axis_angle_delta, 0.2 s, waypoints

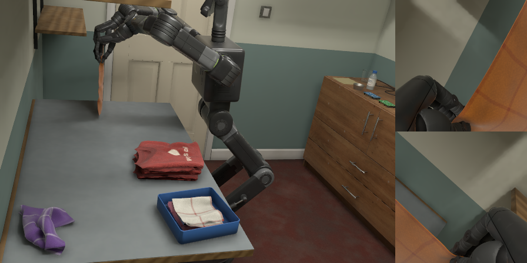R 522 -271 282, 14 5 -99, 97 20 14, 0, tips 14 40 126, 22 50 125, 4 48 127, -12 47 121, -27 49 109. L 521 -36 279, 23 16 -96, -89 43 -14, 0, tips 14 -45 124, 23 -54 127, 4 -52 126, -12 -47 121, -27 -49 109. Base. Camera 583 1817 784, -26 -88 -40, -97 23 13

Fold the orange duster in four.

right position: -0.8 -0.2 -0.2; rotation: -0.98 -0.20 0.00 0.4; gripper: 0.0; thumb: 0.1 1.3 -0.5; index: -0.1 -0.7 -0.3; middle: 0.1 -0.5 -0.2; ring: 0.0 0.0 0.0; little: 0.0 0.1 0.0
left position: -0.8 -0.5 -0.1; rotation: -0.65 -0.13 0.75 0.7; thumb: 0.3 -2.0 -0.9; index: -0.3 1.5 -0.6; middle: 0.1 0.7 -0.4; ring: 0.0 0.0 0.0; little: 0.0 0.0 0.0
base: 0.0 0.0 0.0
